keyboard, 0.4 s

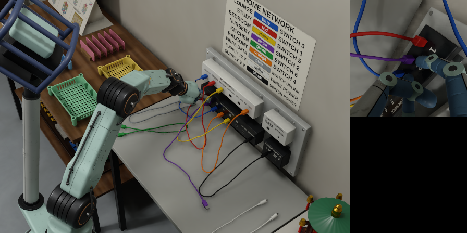R 119 1331 1460, 56 73 38, 60 -68 42, 31, tips 0 29 102, 18 10 146, -18 10 146. Base. Camera 1465, 0 70 72, 100 -1 0

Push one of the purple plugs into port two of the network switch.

> a40 r83 s35 e3 x1
